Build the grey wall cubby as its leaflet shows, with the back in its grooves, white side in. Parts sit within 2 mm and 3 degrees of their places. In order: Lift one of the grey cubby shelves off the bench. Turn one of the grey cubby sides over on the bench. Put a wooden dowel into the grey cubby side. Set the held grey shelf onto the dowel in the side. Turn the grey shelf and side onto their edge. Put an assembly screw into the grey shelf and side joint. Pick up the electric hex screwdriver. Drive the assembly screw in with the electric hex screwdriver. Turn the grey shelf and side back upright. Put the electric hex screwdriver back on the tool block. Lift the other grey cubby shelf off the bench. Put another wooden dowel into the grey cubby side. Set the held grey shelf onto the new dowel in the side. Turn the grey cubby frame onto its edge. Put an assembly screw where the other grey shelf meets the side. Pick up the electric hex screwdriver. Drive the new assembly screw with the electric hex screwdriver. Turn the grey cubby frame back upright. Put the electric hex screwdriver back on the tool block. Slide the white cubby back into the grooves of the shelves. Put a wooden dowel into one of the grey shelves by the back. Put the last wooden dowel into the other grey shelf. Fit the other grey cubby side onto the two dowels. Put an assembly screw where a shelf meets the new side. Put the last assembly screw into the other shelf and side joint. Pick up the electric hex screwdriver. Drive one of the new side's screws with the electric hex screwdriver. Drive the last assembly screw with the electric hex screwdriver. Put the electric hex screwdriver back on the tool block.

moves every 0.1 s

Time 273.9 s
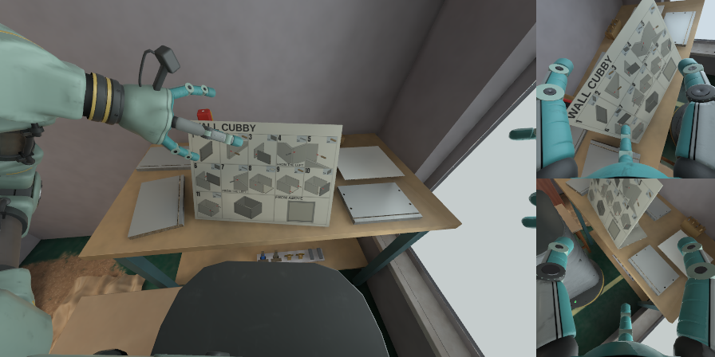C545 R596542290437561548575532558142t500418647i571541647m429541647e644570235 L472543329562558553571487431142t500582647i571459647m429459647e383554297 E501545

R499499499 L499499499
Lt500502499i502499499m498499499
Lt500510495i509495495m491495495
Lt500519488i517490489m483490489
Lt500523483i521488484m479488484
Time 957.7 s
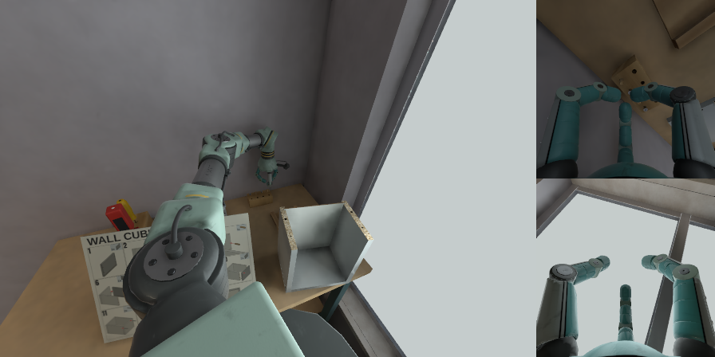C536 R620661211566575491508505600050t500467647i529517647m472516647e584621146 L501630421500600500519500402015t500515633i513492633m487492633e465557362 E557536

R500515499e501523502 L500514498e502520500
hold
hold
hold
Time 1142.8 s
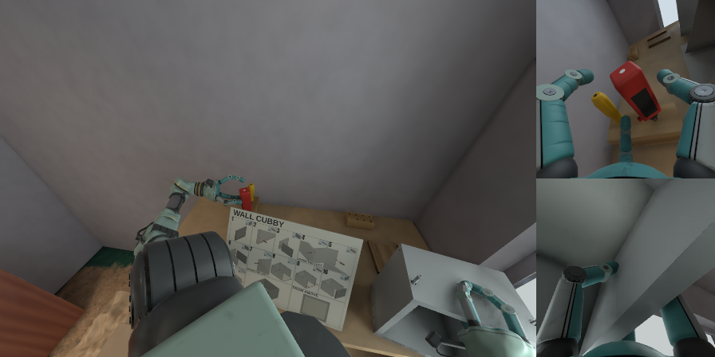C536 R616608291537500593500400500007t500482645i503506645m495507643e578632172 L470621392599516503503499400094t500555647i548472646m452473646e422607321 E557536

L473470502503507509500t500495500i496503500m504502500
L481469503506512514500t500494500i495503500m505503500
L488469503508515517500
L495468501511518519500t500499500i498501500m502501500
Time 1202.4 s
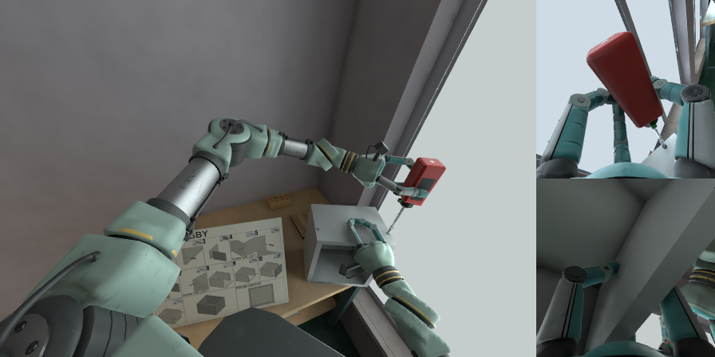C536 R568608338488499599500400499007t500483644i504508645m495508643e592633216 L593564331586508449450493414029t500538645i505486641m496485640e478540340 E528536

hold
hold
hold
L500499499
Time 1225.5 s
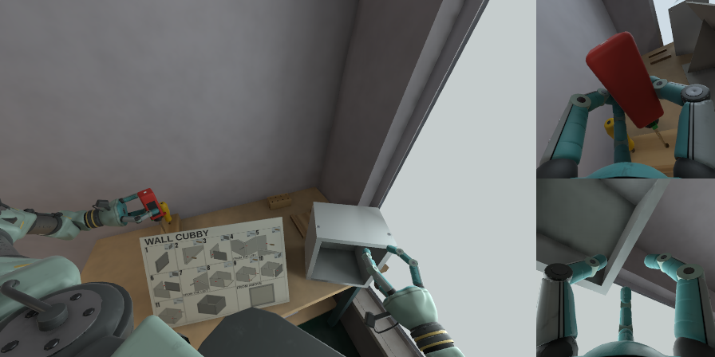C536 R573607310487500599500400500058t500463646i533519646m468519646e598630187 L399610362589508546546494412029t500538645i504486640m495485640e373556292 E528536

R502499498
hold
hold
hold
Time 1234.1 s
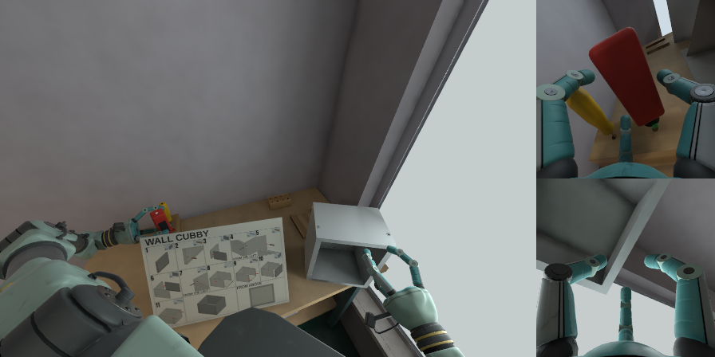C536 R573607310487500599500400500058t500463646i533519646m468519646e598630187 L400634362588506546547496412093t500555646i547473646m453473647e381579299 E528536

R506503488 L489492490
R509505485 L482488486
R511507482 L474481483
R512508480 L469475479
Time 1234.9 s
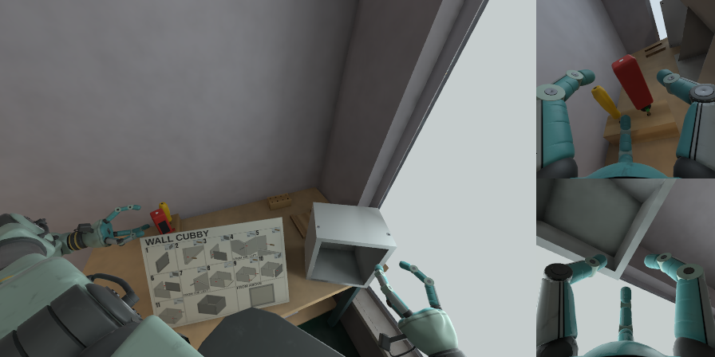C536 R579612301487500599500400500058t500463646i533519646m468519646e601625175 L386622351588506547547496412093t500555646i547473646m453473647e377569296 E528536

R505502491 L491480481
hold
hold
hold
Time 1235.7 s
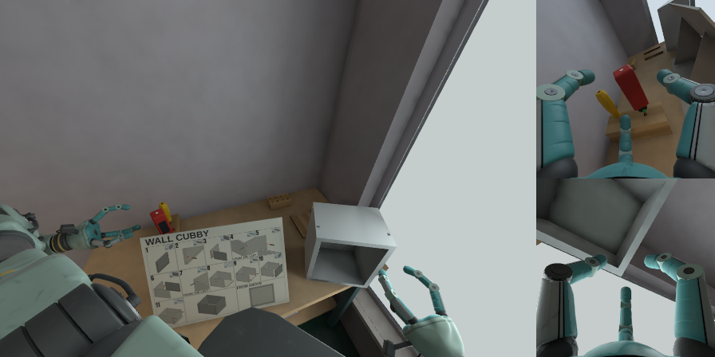C536 R580612299487500599500400500058t500463646i533519646m468519646e601624172 L383617346588506546547496412093t500555646i547473646m453473647e375564295 E528536

hold
hold
hold
hold
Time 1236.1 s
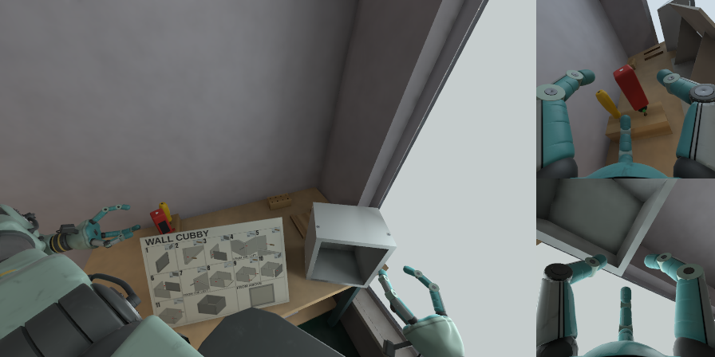C536 R580612299487500599500400500058t500463646i533519646m468519646e601624172 L383617346588506546547496412093t500555646i547473646m453473647e375564295 E528536

done
